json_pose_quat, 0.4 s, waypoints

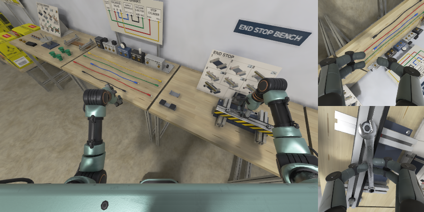R 516 -483 972, 10 -2 -99, 98 -19 10, 7, tips 0 -14 130, 12 11 131, -12 10 131. L 593 249 1037, 69 2 -72, 62 50 61, 23, tips 0 21 130, 12 -19 131, -12 -19 130. Base. Head 0 54. Camera 128 -2 1572, 58 0 -81, 0 -100 0
{"right": {"position": [0.516, -0.483, 0.972], "rotation": [0.040, 0.770, 0.636, 0.032], "gripper": 0.007, "thumb": [0.000, -0.014, 0.130], "index": [0.012, 0.011, 0.131], "middle": [-0.012, 0.010, 0.131]}, "left": {"position": [0.593, 0.249, 1.037], "rotation": [0.320, 0.460, 0.805, 0.196], "gripper": 0.023, "thumb": [0.000, 0.021, 0.130], "index": [0.012, -0.019, 0.131], "middle": [-0.012, -0.019, 0.130]}, "base": [0.000, 0.000, 0.000], "head": [-0.001, 0.948]}

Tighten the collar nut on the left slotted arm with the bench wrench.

{"right": {"position": [0.493, -0.475, 0.972], "rotation": [0.042, 0.861, 0.506, 0.024], "gripper": 0.000, "thumb": [0.000, -0.004, 0.124], "index": [0.012, 0.002, 0.126], "middle": [-0.012, 0.002, 0.126]}, "left": {"position": [0.592, 0.250, 1.037], "rotation": [0.321, 0.460, 0.804, 0.196]}, "base": [0.000, 0.000, 0.001], "head": [-0.003, 0.947]}
